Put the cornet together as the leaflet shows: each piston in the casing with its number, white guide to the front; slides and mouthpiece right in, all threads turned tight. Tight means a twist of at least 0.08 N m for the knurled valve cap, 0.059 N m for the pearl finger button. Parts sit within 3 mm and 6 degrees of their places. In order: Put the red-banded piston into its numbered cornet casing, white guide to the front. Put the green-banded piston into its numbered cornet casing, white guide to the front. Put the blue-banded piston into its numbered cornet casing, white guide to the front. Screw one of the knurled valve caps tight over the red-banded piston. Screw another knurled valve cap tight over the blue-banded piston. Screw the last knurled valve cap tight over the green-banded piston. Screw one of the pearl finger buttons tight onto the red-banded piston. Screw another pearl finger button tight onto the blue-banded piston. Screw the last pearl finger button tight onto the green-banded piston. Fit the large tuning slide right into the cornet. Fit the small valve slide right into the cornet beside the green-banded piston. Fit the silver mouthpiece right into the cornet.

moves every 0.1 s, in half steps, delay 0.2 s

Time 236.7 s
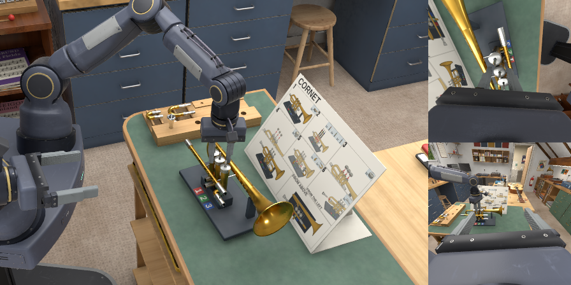C540 R451681436589515543545487412110e351640464 L518743517499600500402499479034e466667573

L497498499500398500483
L497498499502440499500
L498498501500490500500e501504502
L498500501500542500500e506514513
L498500501500584500500
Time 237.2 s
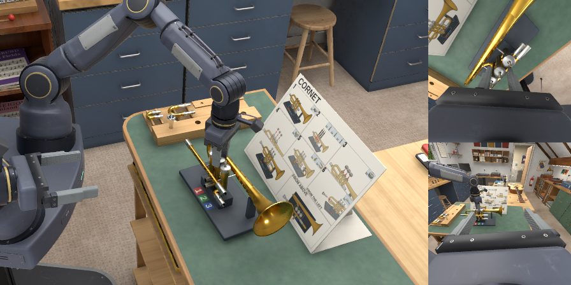C540 R451681436589515543545487412110e352639464 L518743517500600500454500411034e464662569

L498500501500602500500
L498500501500604500500
L499500503500602500500e509520518
L499500503499600498510
L499500503500564500508
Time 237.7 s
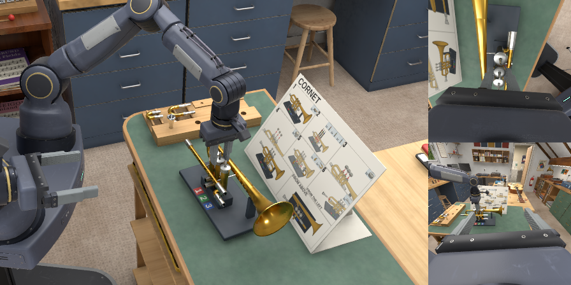C540 R451681436589515543545487412110e352639464 L518743517499600500407499463027e466666572

L499500503500518500500
L499500503500460500500
L497498499500414500500
L496496498500396500500e493484488
L497498499500394500500
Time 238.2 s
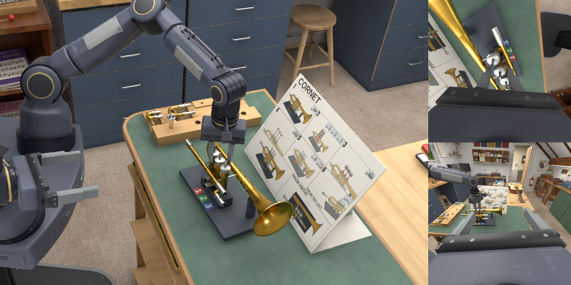C540 R451681436589515543545487412110e352639464 L518744518499600500400499497037e467668574

L498498501502394499500
L498498501502400499483
L497498499500438500500
L499498503499488498500
L498498501499542498500e506512513
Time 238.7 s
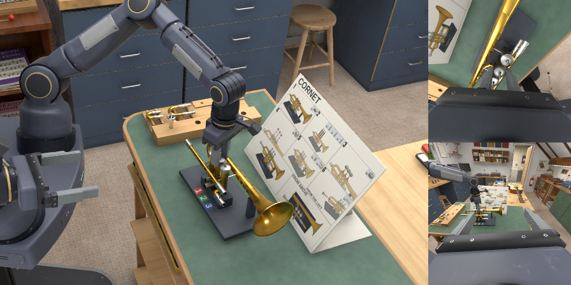C540 R451681436589515543545487412110e352639464 L518743517500600500447500415027e464663570

L498498501500584500500
L498498501500604500500
L498498501500606500500
L498498501500604500500
L498498501500596500510e510520515
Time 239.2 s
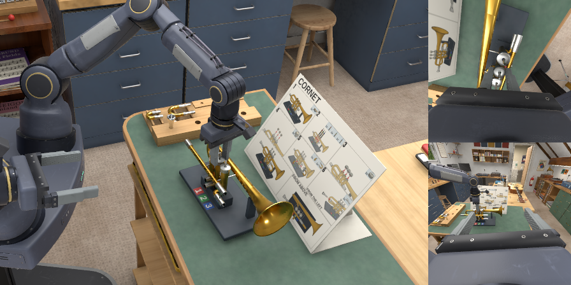C540 R451681436589515543545487412110e352639464 L518743517500600500415500447027e465665572

L498498501500562500507
L498498501500516500500
L498498501500460500500
L498498501500414500500
L497498499500398500500
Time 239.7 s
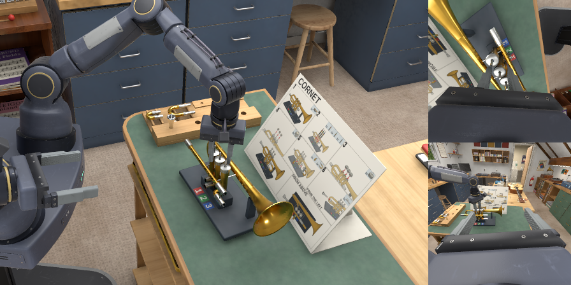C540 R451681436589515543545487412110e352639464 L518743517500600500400500510037e467669575

L497498499500392500500e493484488
L497498499500390500500
L498500501500398500483
L498498501500440500500
L501498502499488498500
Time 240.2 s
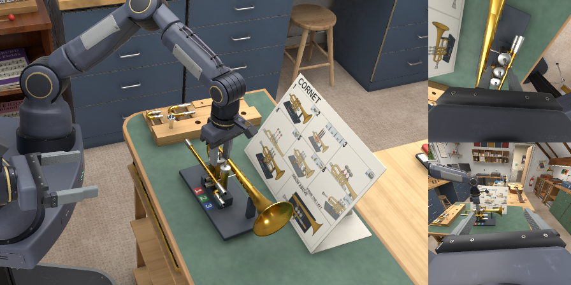C540 R451681436589515543545487412110e352639464 L518743517500600500433500426034e465664571

L501498502499544498500
L500498500500586500500e509518514
L500498500500604500500
L500498500499606498500
L500498500499606498500e509522518
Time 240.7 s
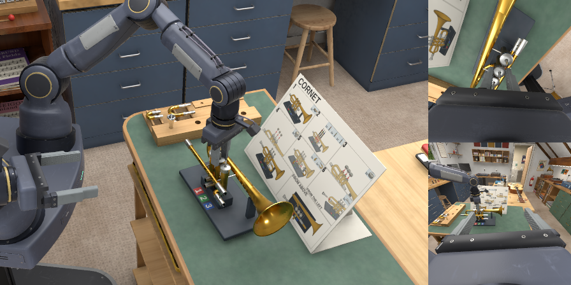C540 R451681436589515543545487412110e352639464 L517743517499600500428499430027e465664571

L500498500499598498500
L498498501499562498500
L498498501500522500500
L498498501500504500500
hold
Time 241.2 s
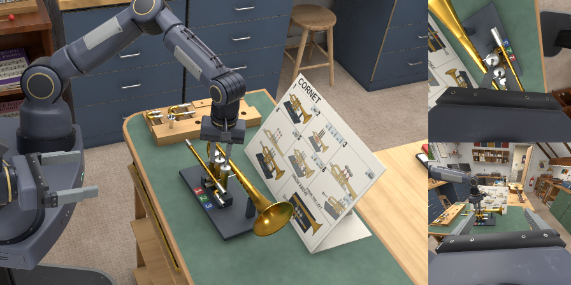C540 R451681436589515543545487412110e351640464 L518743517500600500400500508027e467669575

L498498501500500500510
L498498501500502500507
L498498501500496500500
L498498501500458500500
L498498501500416500500
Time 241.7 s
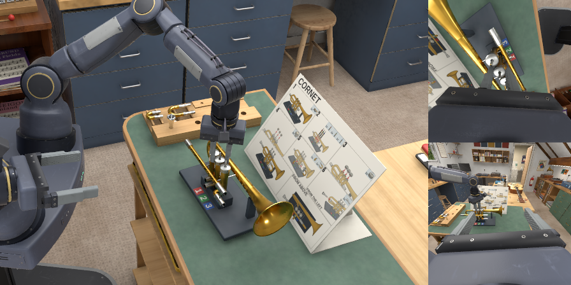C540 R451681436589515543545487412110e351640464 L518743517499600500401499511027e467669575

L497498499500396500500e493482488
L497498499500390500500
L497498499500390500500
L497498499500402500483
L498498501500440500500e496494493
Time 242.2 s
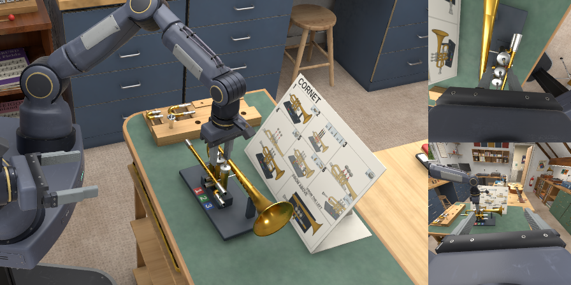C540 R451681436589515543545487412110e352639464 L518743517500600500425499434034e465665572

L501498502500488500500
L501498502500542500500
L500498500499584498500
L500498500499604498500
L500498500499608498500e512522519
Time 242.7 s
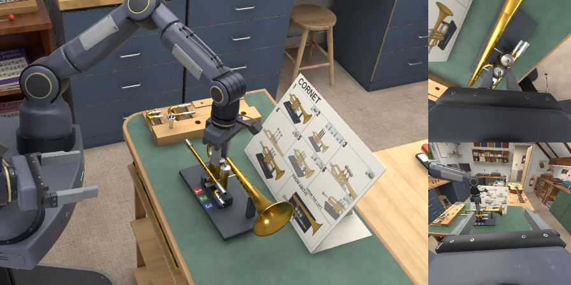C540 R451681436589515543545487412110e352639464 L517743517499600500436499423027e464664570

L498498501499606498500
L498498501499598498510
L498498501500562500507
L498498501500520500500
L498498501500462500500
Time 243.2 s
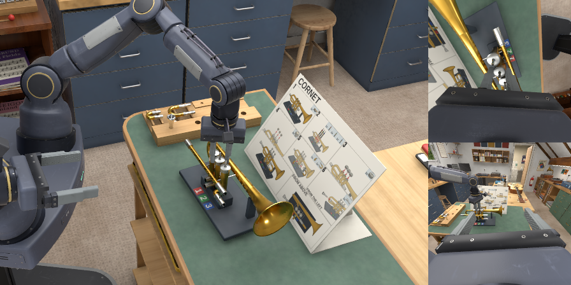C540 R451681436589515543545487412110e352639464 L518743517499600500400499506028e467668575

L498498501500414500500e495488492
L499498498502396499500
L497498499502394499500
L498498501499392498500
L498498501499398498483e491486489
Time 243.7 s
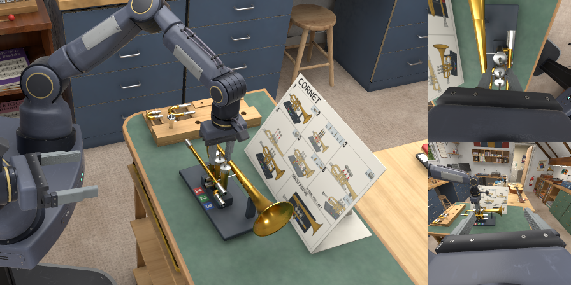C540 R451681436589515543545487412110e352639464 L518743517499600500413500451034e466666573

L497498499500440500500
L498498501500488500500
L498498501500544500500
L497500502500584500500
L497500502500602500500
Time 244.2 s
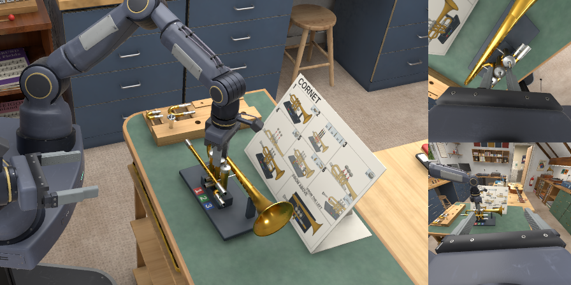C540 R451681436589515543545487412110e351640464 L518743517500600500449500414027e464663570

L497500502500606500500e512522516
L498500504500604500500
L499500503500598500510
L499500503500562500507
L499500503500518500500
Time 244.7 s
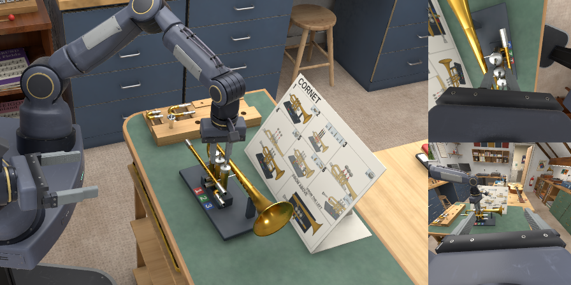C540 R451681436589515543545487412110e351639464 L518743517500600499400500492027e466667574

L499500503500460500500
L499500503500414500500e495488492
L497498499500394500500
L497496499500392500500
L497496499500394500500
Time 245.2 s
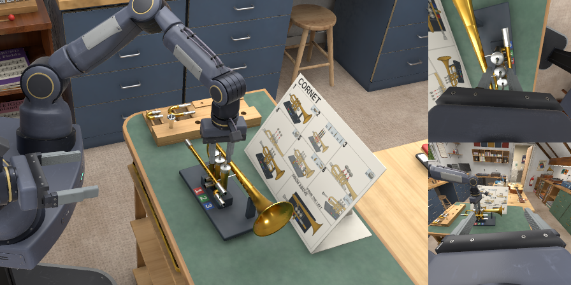C540 R451681436589515543545487412110e352639464 L518744517500600499405500468034e466667574

L497498499501400502483e494486487
L498498501500440500500
L499498503500490500500
L499498503500542500500
L498498501500584500500
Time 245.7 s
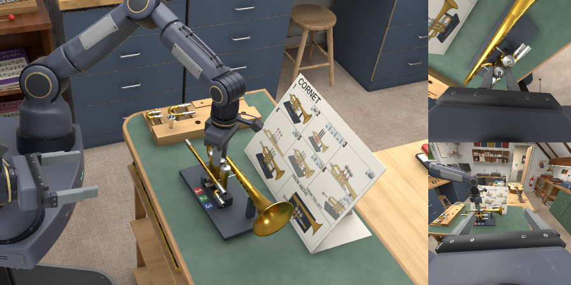C540 R451681436589515543545487412110e352639464 L518743517500600500454499411027e464663570

L498498501499602498500
L498498501499604498500e509522518
L498498501500604500500
L498498501500598500510
L498498501500564500507
